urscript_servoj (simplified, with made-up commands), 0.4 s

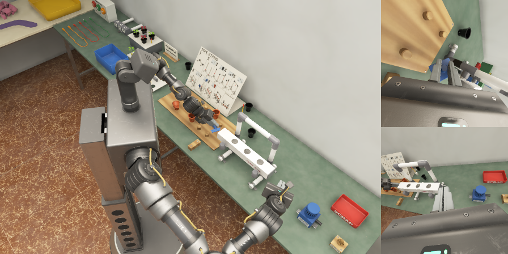R joints 54 56 -49 101 -44 3 -107, 624 -254 1138, 53 70 -48, 78 -63 -6, 1. L joints 24 62 -69 114 -4 -37 -30, 474 319 885, 65 -23 -72, 62 -39 68, 16. Torso joints 868. Base. Camera 149 -856 2294, 10 64 -76, 99 -15 0
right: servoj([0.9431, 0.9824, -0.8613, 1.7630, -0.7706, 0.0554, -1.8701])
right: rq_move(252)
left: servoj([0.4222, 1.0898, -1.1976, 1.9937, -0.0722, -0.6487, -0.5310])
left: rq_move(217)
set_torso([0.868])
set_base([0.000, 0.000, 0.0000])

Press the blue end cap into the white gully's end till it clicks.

right: servoj([0.9850, 0.7508, -1.0403, 1.5216, -0.7806, -0.1216, -1.9862])
right: rq_move(255)
left: servoj([0.3645, 1.1341, -1.1851, 2.0390, 0.0297, -0.5345, -0.1697])
left: rq_move(255)
set_base([0.000, 0.000, 0.0002])
